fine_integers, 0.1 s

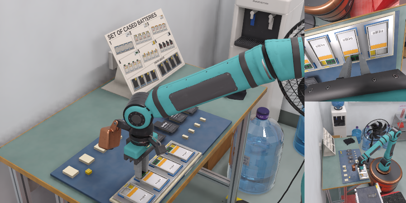R 551 176 54, 0 0 -100, 1 100 0, 22. Camera 34 904 863, 47 -71 -53, -84 -55 0
55073,17569,5350,228,31389,53,2234

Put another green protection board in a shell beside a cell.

55042,17628,4915,230,31389,53,1846
